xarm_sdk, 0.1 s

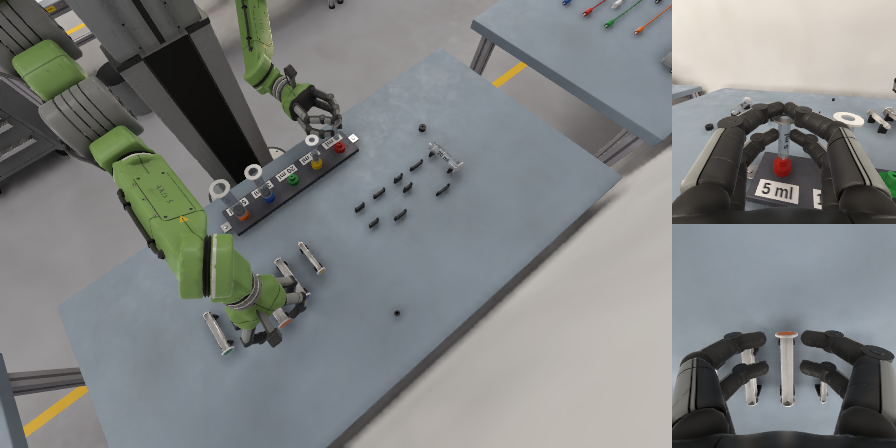R 685 -156 71, 21 0 -98, 0 -100 0, 33, tips 18 -25 131, 18 25 131, -18 25 131, -18 -25 131. L 405 196 104, 98 17 0, 17 -98 0, 0, tips 18 6 146, 18 -7 146, -18 -13 147, -18 14 147. Base. Camera 820 -66 675, -33 18 -93, 61 79 -7
right.set_servo_cartesian([684.8, -155.9, 71.5, -179.9, -12.2, 0.1])
right.set_gripper_position(225)
right.move_thumb(18.4, -24.7, 130.6)
right.move_index(18.4, 24.7, 130.8)
right.move_middle(-18.4, 24.9, 130.7)
right.move_ring(-18.4, -25.3, 130.6)
left.set_servo_cartesian([405.3, 196.5, 103.7, -103.9, -89.7, -66.1])
left.set_gripper_position(0)
left.move_thumb(18.1, 6.1, 146.2)
left.move_index(18.4, -7.0, 145.9)
left.move_middle(-18.4, -12.9, 147.1)
left.move_ring(-18.4, 14.2, 146.8)
base.move(0.0, 0.0, 0.0)

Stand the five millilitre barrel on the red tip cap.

right.set_servo_cartesian([684.9, -156.0, 71.7, -179.9, -12.2, 0.1])
right.set_gripper_position(283)
right.move_thumb(18.4, -30.7, 136.6)
right.move_index(18.4, 30.7, 136.8)
right.move_middle(-18.4, 30.9, 136.7)
right.move_ring(-18.4, -30.3, 136.6)
left.set_servo_cartesian([405.4, 196.5, 103.8, -108.4, -89.7, -61.6])
left.move_thumb(18.1, 4.0, 145.4)
left.move_index(18.4, -3.9, 144.4)
left.move_middle(-18.4, -6.3, 144.7)
left.move_ring(-18.4, 7.4, 145.2)
base.move(0.1, 0.1, 0.0)
